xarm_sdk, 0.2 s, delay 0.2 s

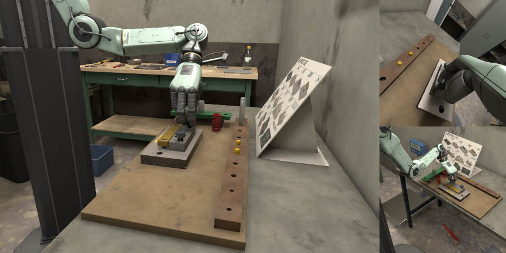R 411 406 97, 0 0 -100, 75 -66 0, 21, tips 19 34 149, 31 74 150, 8 74 150, -13 52 68. Base. Camera 1065 107 321, -86 39 -33, 41 91 2
arm.set_servo_cartesian([411.3, 405.8, 96.9, 179.7, 0.0, 49.0])
arm.set_gripper_position(155)
arm.move_thumb(18.5, 34.0, 149.1)
arm.move_index(30.7, 73.9, 149.8)
arm.move_middle(7.8, 74.5, 149.5)
arm.move_ring(-13.4, 52.0, 67.6)
base.move(0.0, 0.0, 0.0)

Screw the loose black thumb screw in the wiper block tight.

arm.set_servo_cartesian([411.2, 405.0, 95.6, 179.9, -0.1, 86.9])
arm.set_gripper_position(236)
arm.move_thumb(18.8, 29.8, 149.1)
arm.move_index(30.7, 80.5, 149.8)
arm.move_middle(7.8, 80.6, 149.5)
arm.move_ring(-13.4, 50.5, 72.7)
base.move(0.2, 0.0, 0.0)
